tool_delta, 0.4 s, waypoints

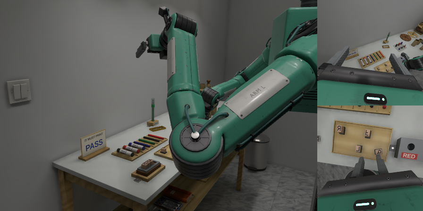R 169 435 1187, -38 92 9, 27 1 96, 32. L -15 41 915, -38 39 84, 92 6 39, 110. Camera 1377, 0 24 97, 100 -1 0

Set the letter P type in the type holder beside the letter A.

R489526509497500506500 L500500501
